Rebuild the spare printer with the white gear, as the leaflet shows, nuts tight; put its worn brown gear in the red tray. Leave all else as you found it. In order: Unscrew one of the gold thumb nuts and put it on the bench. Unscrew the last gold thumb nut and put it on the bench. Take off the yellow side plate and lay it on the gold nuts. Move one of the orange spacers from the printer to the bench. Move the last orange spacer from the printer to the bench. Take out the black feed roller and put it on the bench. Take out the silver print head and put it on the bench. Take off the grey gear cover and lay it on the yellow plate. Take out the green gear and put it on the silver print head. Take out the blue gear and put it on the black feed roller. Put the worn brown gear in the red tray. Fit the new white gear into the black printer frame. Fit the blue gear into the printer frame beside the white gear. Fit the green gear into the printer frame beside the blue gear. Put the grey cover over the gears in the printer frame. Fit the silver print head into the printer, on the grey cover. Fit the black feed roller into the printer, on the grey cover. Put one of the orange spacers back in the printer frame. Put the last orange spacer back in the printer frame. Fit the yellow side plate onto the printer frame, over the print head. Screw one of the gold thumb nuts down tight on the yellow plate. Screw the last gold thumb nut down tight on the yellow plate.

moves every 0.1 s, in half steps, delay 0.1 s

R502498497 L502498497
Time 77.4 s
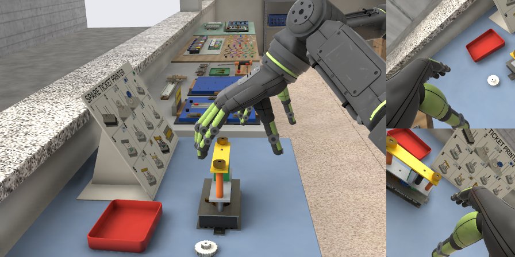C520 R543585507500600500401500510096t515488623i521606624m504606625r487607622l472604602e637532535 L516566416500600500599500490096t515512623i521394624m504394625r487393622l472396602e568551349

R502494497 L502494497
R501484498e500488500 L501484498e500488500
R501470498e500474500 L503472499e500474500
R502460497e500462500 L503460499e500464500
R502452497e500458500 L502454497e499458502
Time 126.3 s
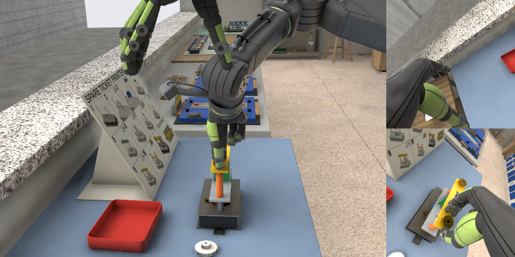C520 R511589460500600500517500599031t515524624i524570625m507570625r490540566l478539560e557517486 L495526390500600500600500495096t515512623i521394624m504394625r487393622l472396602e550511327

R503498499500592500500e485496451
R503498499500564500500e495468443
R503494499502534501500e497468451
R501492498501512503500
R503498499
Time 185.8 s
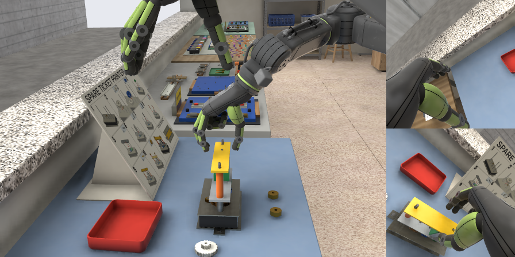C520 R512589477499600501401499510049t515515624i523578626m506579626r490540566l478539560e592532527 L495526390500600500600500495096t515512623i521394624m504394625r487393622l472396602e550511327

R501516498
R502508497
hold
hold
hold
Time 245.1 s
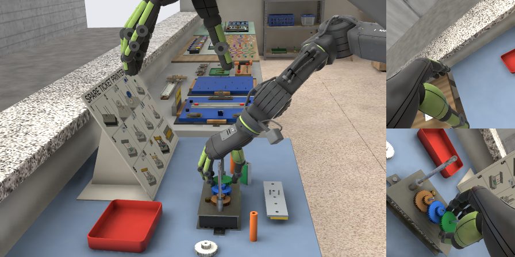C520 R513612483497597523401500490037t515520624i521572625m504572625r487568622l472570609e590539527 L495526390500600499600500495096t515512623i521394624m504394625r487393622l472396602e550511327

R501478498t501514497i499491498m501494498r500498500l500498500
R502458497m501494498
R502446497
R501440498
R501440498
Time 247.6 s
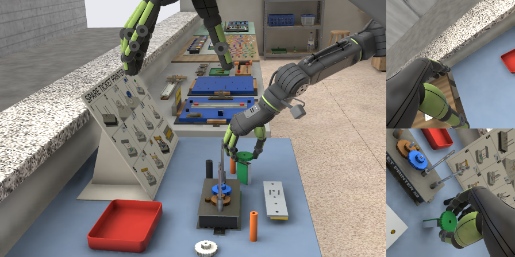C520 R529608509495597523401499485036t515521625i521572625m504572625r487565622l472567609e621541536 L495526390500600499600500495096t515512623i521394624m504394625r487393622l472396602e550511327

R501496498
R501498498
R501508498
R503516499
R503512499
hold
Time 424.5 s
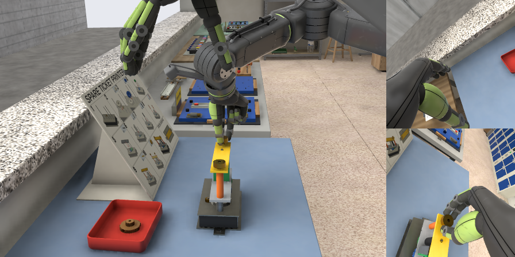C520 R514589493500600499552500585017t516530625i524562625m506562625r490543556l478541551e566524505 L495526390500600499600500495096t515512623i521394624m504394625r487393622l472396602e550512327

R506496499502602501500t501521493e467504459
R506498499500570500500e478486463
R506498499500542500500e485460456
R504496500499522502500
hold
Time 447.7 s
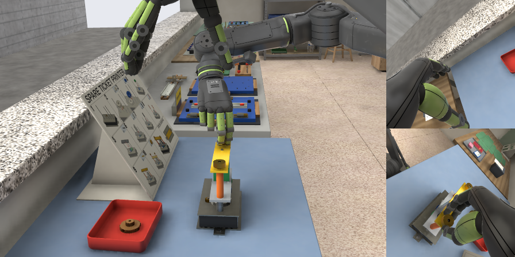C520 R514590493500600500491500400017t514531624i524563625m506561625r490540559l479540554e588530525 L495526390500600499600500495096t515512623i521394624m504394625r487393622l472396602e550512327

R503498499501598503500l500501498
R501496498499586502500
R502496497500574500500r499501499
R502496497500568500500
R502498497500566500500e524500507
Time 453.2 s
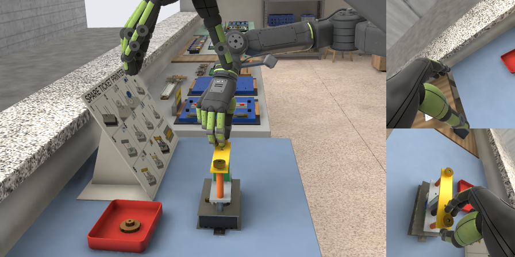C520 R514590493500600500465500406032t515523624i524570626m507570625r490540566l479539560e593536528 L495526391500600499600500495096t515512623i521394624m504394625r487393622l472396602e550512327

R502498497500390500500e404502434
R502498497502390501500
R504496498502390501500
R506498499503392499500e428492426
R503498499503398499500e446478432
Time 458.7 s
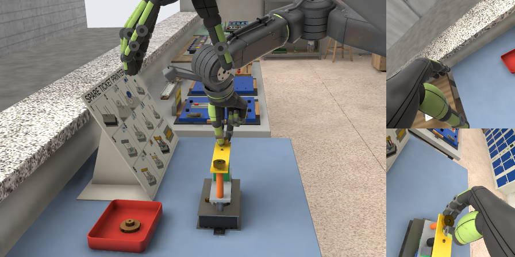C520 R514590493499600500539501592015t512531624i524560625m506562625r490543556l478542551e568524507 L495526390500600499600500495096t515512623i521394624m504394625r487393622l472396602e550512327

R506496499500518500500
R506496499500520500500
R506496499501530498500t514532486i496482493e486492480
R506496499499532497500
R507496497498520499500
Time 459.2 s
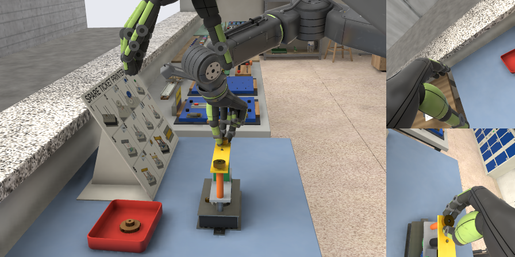C520 R514590493500600500559500581015t512531624i524560625m506562625r490543556l478542551e565524504 L495526390500600499600500495096t515512623i521394624m504394625r487393622l472396602e550512327

Rt515533485m499484492
hold
hold
R507496497500512500500
R506496499500520500500e489500487
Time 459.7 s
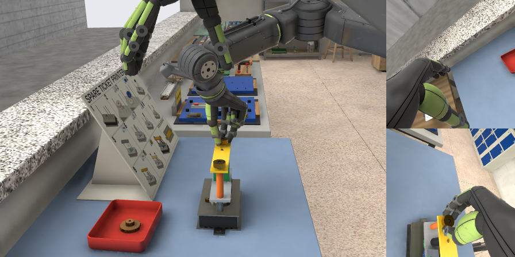C520 R514590493499600500562501579015t513531624i525560625m505562625r490543556l478542551e565524504 L495526391500600499600500495096t515512623i521394624m504394625r487393622l472396602e550512327

R506496499500520500500
R507496497500520500500
R507498497498528499500
R507496497498534499500e485500482
R507496497498524499500t515533485i496482492m501485493
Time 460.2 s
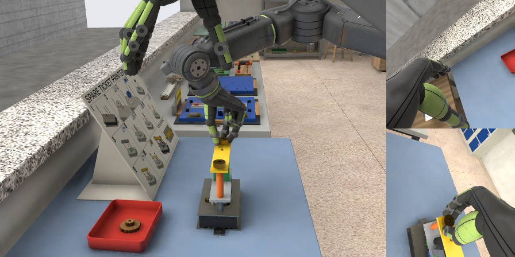C520 R514590493499600500579501561015t512531624i525560625m505562625r490543556l478542551e563524501 L495526391500600499600500495096t515512623i521394624m504394625r487393622l472396602e550512327

hold
hold
Ri494482492
R504496498500504500500
R505496496500512500500
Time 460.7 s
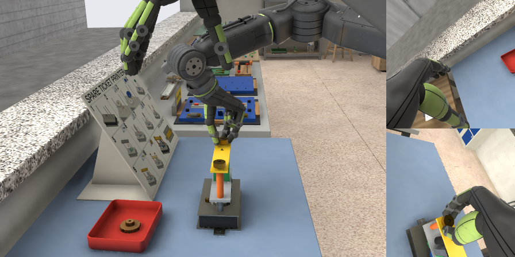C520 R514590493499600500582501558016t513530624i524561625m507562625r490543556l478542551e563524501 L495526390500600499600500495096t515512623i521394624m504394625r487393622l472396602e550512327

R504498498500520500500e489500487
R503498499499530497500t515534484i499481492m498487493e484472465
R503498499500536500500e481450446
R500496500502526501500e490466459
hold
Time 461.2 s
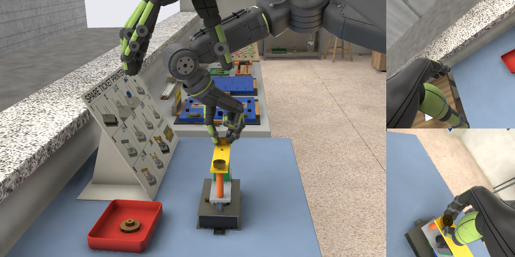C520 R514590493500600500592500538016t513530624i522562625m506561624r490543556l478542551e560518494 L495526390500600499600500495096t515512623i521394624m504394625r487393622l472396602e550512327

Ri498479492m500488495
hold
Rt514527489i498483493m500490496
R502498504500498500500t505510497i498494498m499496498
R502498504500492500500t499499500i499501500m499501500
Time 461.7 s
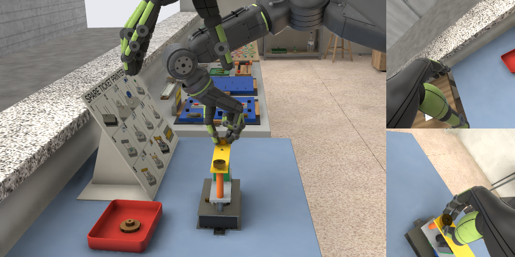C520 R514590492500600500593500537015t513531624i525562626m506560624r490543556l478542551e560517492 L495526390500600500600500495096t515512623i521394624m504394625r487393622l472396602e550512327

R502496504499474502500t500497500i499503500m500504500e504502512
R502498504499454502500t500495500i499505500m500505500
R502498501500430500500t502493500i499508500m500509500r500499502l500499501e517492522
R503498499500408500500t503494500i500505500m500507501r500498506l501498505e525496536
R504498498500398500500t502497500m501504501r500498504l500498504e535496547
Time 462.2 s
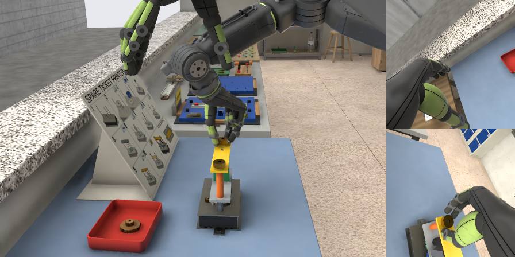C520 R514590493500600500561500579032t514523624i523570626m506569624r490542558l478541552e564515499 L495526390500600500600500495096t515512623i521394624m504394625r487393622l472396602e550512327

R502496497500398500500t501500501r500497504l501498506e539506555
R501496498500398500500t501501500r500499505e546520563
R500498500500398500500l501500504e554528568
R501500498500398500500l500500502e563532569
R501498498499400502500t500501500r500500502e568540565
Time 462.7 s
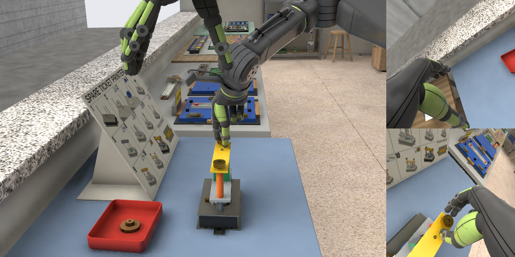C520 R514590493500600500468500595032t515523624i524570626m507570625r490540565l479539559e579519516 L495526390500600500600500495096t515512623i521394624m504394625r487393622l472396602e550512327

R503496499500422500500r500500501
R503496499502448501500
R501498498500472500500
hold
hold
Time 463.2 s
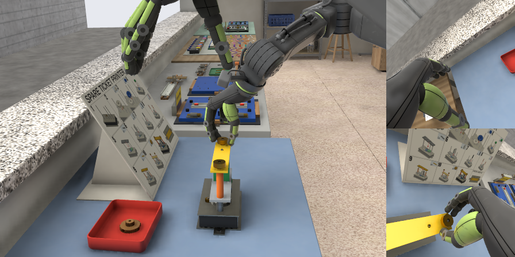C520 R514590493500600500430500572031t515524624i524570626m507570625r490540566l478539559e589524524 L495526390500600499600500495096t515512623i521394624m504394625r487393622l472396602e550512327

hold
Rt500504500i500494500m500496500
Rm500495500
Rt500504500i500494500
Rt500504500i500494500m500495500
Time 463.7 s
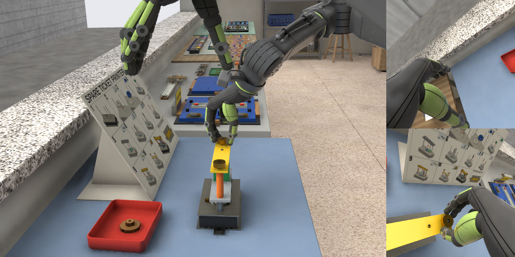C520 R514590494500600500431500572023t515528624i524565626m507566625r490540566l478539559e589524524 L495526390500600499600500495096t515512623i521394624m504394625r487393622l472396602e550512327

Ri500494500m500495500
Rt500499500i500499499m500495500
Rm500498500
Rt501512497i499491498m499496498r500500499
Rt502524492i498485496m499490495r500500497l501501498
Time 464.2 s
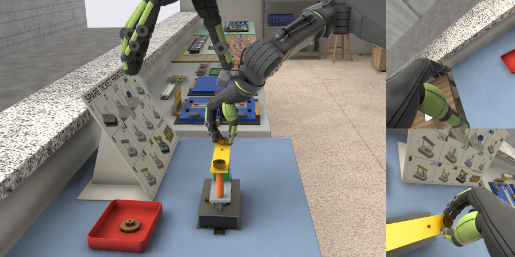C520 R514590494500600500431500572021t515527624i524564625m507562626r490540566l478539559e589524524 L495526391500600499600500495096t515512623i521394624m504394625r487393622l472396602e550512327

R502496497t502525492i498485496m499489495
R502496497501502503500i497485495r500500497l501501497
R502496497499516502500r500500497
R502496497500534500500t503524492l500500498
R502498497501554498500t504524491i497485494r500500497l500500498
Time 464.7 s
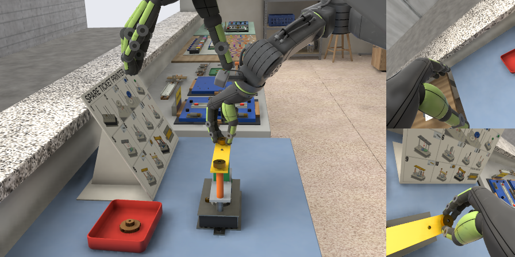C520 R514590493499600500441500580016t513530624i524561626m506561625r490540561l479540556e586524523 L495526391500600499600500495096t515512623i521394624m504394625r487393622l472396602e550512327

R502496497500570500500t506523492i497486495l500500498
R504496498500566500500t509526490i497485494m500487494r500501497l500501498e451492461
R506496499501550498500t512529489i496484494m499484493l500501498
R506496499501528498500t515532487i496484493m499482491r500501498l500501498
R504496498500510500500t517531487i496484493r500501498l500501498
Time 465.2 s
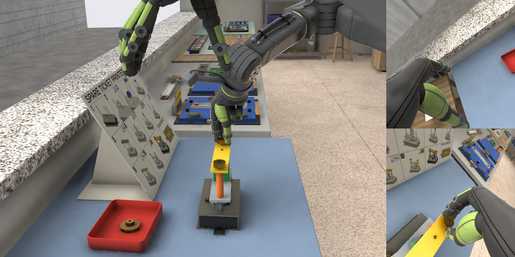C520 R514590493500600500484500599014t506532623i525559625m506562625r490541558l478541553e576522515 L494526390500600499600500495096t515512623i521394624m504394625r487393622l472396602e550512327

R504496498t518531487i496483493
Ri496482493m498484492r500501499
R502496497500502500500
R501496498500510500500t518531486i495481492r499502499
R501496498500518500500
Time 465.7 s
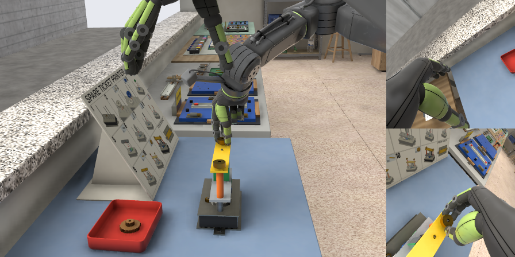C520 R515590493500600500487500599012t508532623i527560626m506559624r490542556l478542551e576523515 L495526390500600499600500495096t515512623i521394624m504394625r487393622l472396602e550512327

R499496497500520500500t519531486i494480491m500487494
R499496497500518500500
R499496497500526500500t521531486i492479491
R498496499500536500500
R501496498500526500500t522532485i493478490m499486493
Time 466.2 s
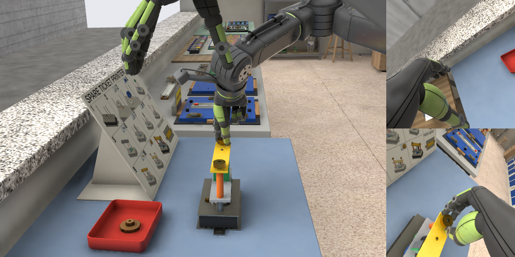C520 R515590493500600500511500599015t512530624i519562626m506559625r490543556l478542551e571524511 L495526391500600499600500495096t515512623i521394624m504394625r487393622l472396602e550512327

Ri501479491m499487493
R500496496500504500500
R499496497
Rt515533485i500478491m499488495
hold
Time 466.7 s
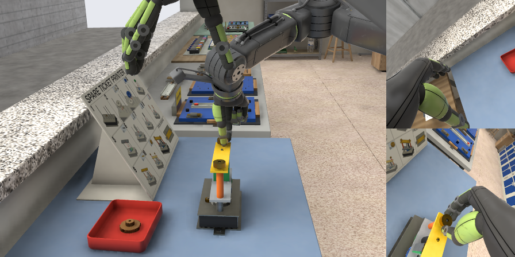C520 R515590493500600500515500599015t514531624i522562626m506559624r490543556l478542551e571524511 L495526390500600499600500495096t515512623i521394624m504394625r487393622l472396602e550512327

R497496498499508502500
R494496499501518503500i496476490m500493497
R493496500501526503500i495475489m500498499e484498483
R493496500501530503500
R492496502501522503500
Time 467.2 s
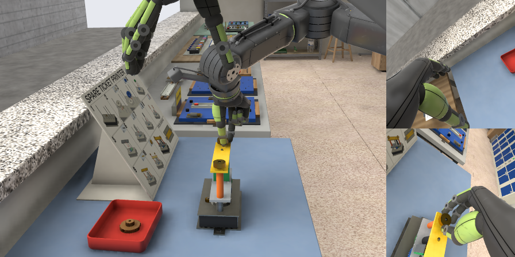C520 R516590493500600500529500596012t515531624i523563626m505553622r490543556l478542551e569524509 L495526390500600500600500495096t515512623i521394624m504394625r487393622l472396602e550512328

Ri501476490
hold
hold
Rt502524490i499483494m500495497
R485494505t499510497i498494498m500499499
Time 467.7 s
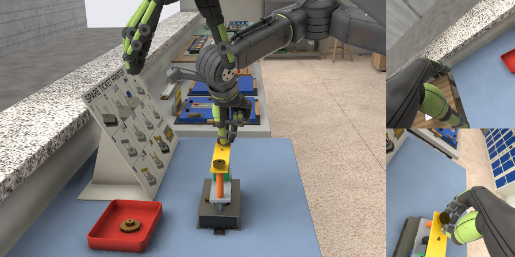C520 R516590492501600500536500593009t516533624i524563626m505551621r490543556l478542551e568524508 L496526390499600500600501495096t515512623i521394624m504394625r487393622l472396602e550512328

Rt499499500i498501500m500503501
R490490505t502497500i499503500m500506502
R491472504t502495500i499504500m500507502
R495452504501496503500t502485500i500513499m500523503r500499502l500500502
R512432500499478502500t501472500i501525498m501532501r500498506l501498505e527448510
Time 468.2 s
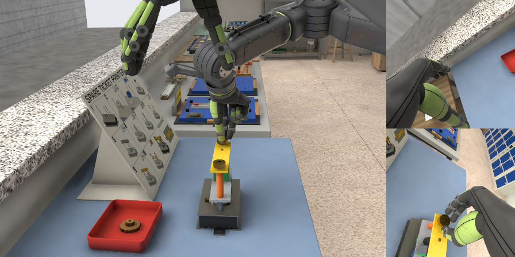C520 R515587493500600500536500593019t515529623i521568626m505558623r490543556l478542551e568524508 L495526390500600500600500495096t515512623i521394624m504394625r487393622l472396602e550512328

R536420494500454500500t500466500i502532498m501539501r500498504l500499503e550438526
R562422487500428500500t500470499i501525499m501534500r501497504l501498505e576458551
R578434484500408500500i501513500r500499505l501499504e596480566
R579444485500400500500i501506499m501509500e605502569
R572452486501406498500l500500502e604522564
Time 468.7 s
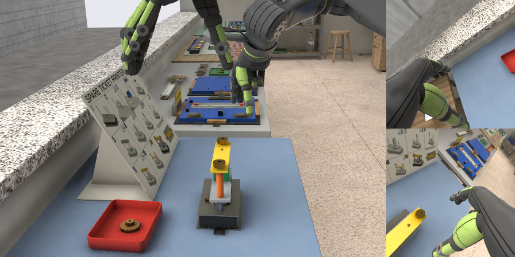C520 R530567491499600500466500594096t515488623i523604625m506606625r490540564l479539558e591513522 L495526390500600500600500495096t515512623i521394624m504394625r487393622l472396602e550512327

R555462487501424498500r500500502e586528548
R539474491501448498500r500500501
R520486494501472498500
R508494495
hold
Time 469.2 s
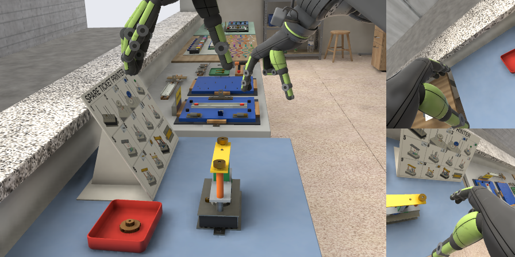C520 R539561489499600501430499572096t515488623i524606624m507606625r490540566l478539559e605519530 L495526391500600499600500495096t515512623i521394624m504394625r487393622l472396602e550512327

hold
hold
hold
hold
hold
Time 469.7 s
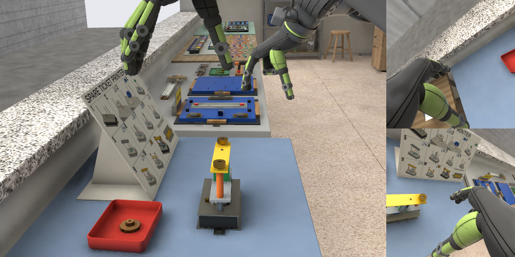C520 R539561489500600501431499572096t515488623i524606624m507606625r490540566l478539559e606519530 L495526390500600499600500495096t515512623i521394624m504394625r487393622l472396602e550512327

hold
hold
hold
hold
hold
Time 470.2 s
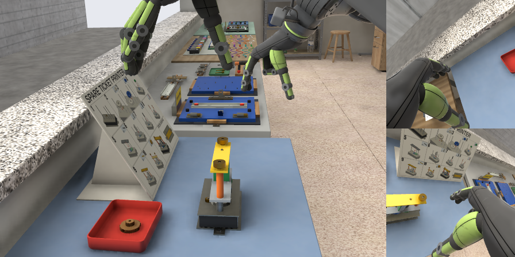C520 R539561489500600501431499572096t515488623i524606624m507606625r490540566l478539559e605519530 L495526390500600499600500495096t515512623i521394624m504394625r487393622l472396602e550512327

done
